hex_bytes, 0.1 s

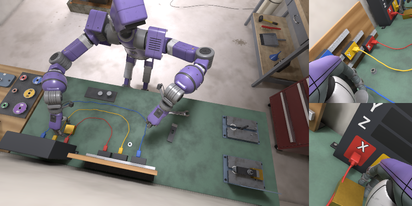R -502 852 207, 0 100 0, -25 0 -97, 50, tips 15 21 124, 24 95 125, 6 75 126, -10 43 56. L 23 727 216, -1 100 0, 68 0 73, 23, tips 16 -28 124, 24 -67 125, 6 -66 125, -10 -43 56. Base. Camera 878, 4 91 40, 100 -4 0

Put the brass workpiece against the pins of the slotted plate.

8038107FF7FF8007EA3CE8007F08058007EB801800800800801805826800800800800800800E9B800800800800800800800800800800800800800800800
